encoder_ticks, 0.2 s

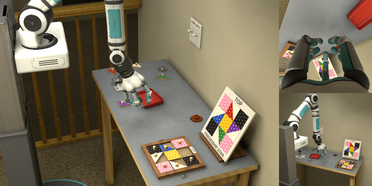R joints 13 41 137 2 -23 -12, 467 -100 114, 40 -11 -91, 91 -3 40, 35, tips 0 -25 146, 24 -8 147, 15 20 147, -15 21 146, -25 -8 146. Torso joints 890. Base. Camera 112 -1512 1060, 20 83 -53, 97 -24 0
2200,2518,3605,2072,1791,1909,35,0,-25,146,24,-8,147,15,20,147,-15,21,146,-25,-8,146,890,0,0,2048

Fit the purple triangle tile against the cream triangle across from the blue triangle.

2133,2492,3582,2085,1965,1919,35,0,-25,146,25,-8,147,15,20,147,-15,22,146,-25,-8,147,890,0,0,2048
